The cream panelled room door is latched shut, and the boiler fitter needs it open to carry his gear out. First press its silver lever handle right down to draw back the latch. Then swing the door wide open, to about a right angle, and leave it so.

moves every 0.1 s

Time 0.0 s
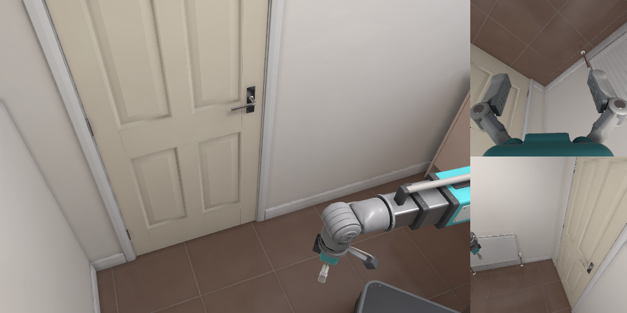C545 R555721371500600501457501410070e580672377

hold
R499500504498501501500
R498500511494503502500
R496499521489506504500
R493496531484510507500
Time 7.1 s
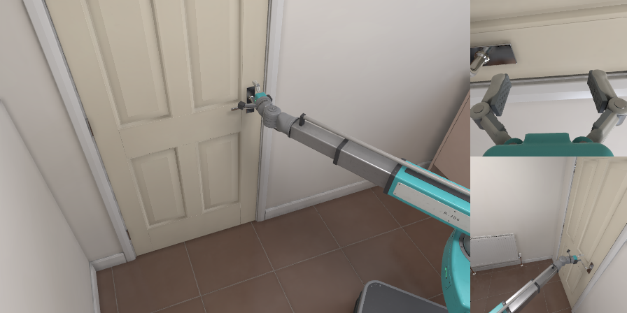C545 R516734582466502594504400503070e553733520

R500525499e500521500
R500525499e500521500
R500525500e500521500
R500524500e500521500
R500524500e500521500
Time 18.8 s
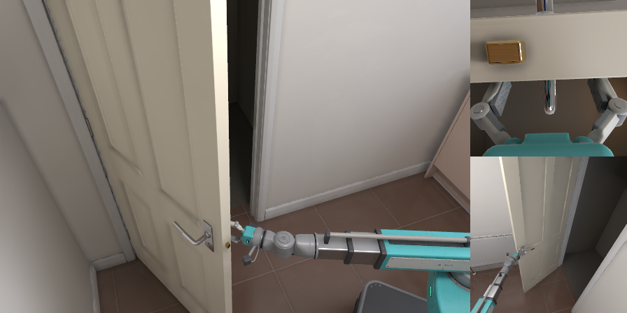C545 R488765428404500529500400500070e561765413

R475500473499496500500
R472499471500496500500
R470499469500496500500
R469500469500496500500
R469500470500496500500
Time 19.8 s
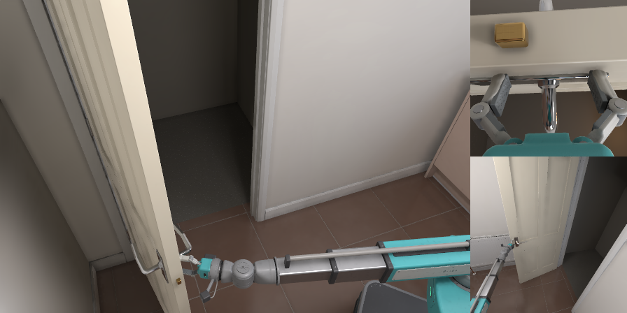C545 R453765396401500515500400500070e529765391

R467499478500498500500
R469499480500497500500
R472500483
R475500485
R477499486
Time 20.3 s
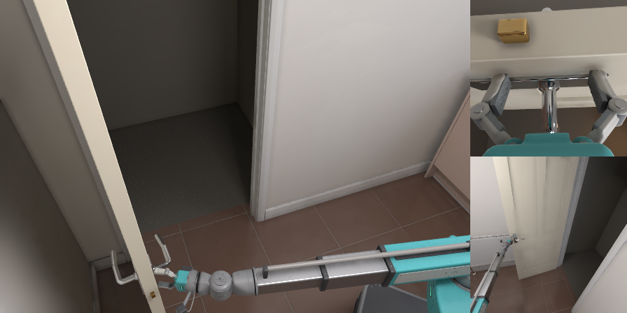C545 R438765387401500513500400500070e512765383

R479499488500501500500
R481500490
R485500493500501500500
R487499494
R490499495
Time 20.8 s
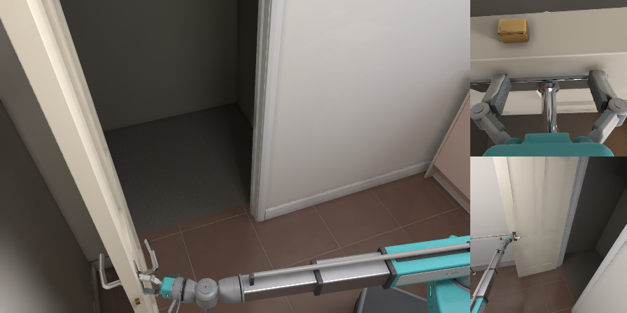C545 R428765381401500514500400500070e502765377

R492500496
R496500498
hold
hold
R508500497
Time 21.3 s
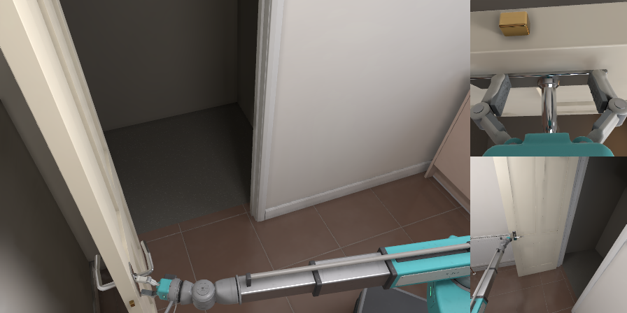C545 R427765380401500514500400500070e500765376

R518500494
R530499491
R538499489500501500500
R541500488
R539500488
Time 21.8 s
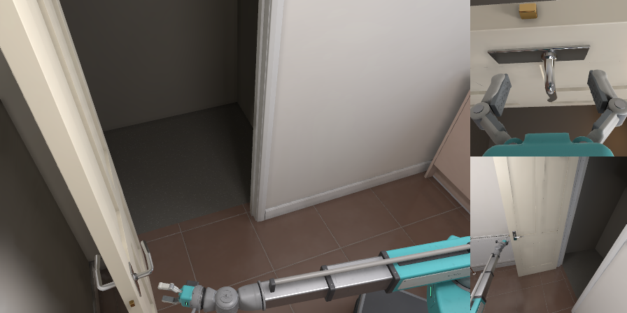C545 R445765374401500515500400500070e517765372

R530500491
R520500495
R509500497
hold
R500500500
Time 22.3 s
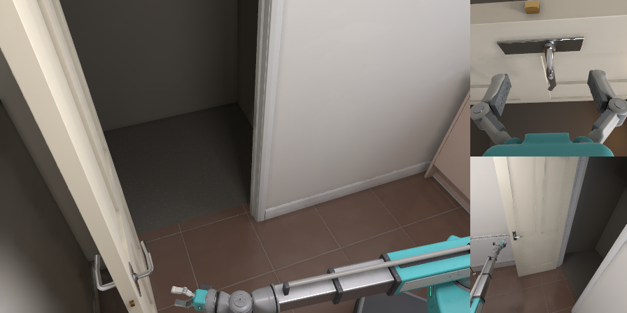C545 R453765372401500515500400500070e526765370

hold
hold
hold
hold
hold
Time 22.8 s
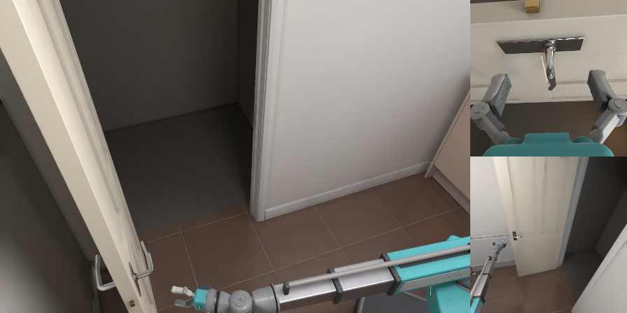C545 R453765372401500515500400500070e526765370

hold
hold
hold
hold
hold
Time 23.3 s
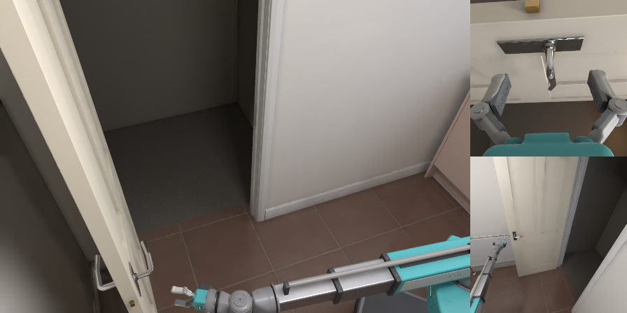C545 R453765372401500515500400500070e526765370

done
